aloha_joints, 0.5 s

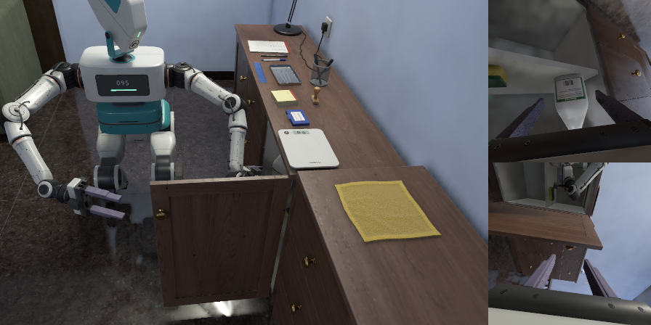R joints 88 25 -124 65 -124 -43 -50, 662 12 225, 40 92 0, 0 0 100, 70. L joints 89 42 -133 60 75 -104 145, 393 602 89, -54 72 -44, -80 -60 0, 128. Torso joints 8. Camera 1595 228 1156, -76 16 -62, 15 99 7
[1.545, 0.737, -2.315, 1.041, 1.309, -1.823, 2.536, 1.00, 1.541, 0.443, -2.161, 1.129, -2.160, -0.748, -0.879, 0.55, 0.008]

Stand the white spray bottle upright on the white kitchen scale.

[1.534, 0.821, -2.284, 1.092, 1.242, -1.808, 2.534, 1.00, 1.542, 0.440, -2.162, 1.127, -2.161, -0.749, -0.875, 0.55, 0.007]
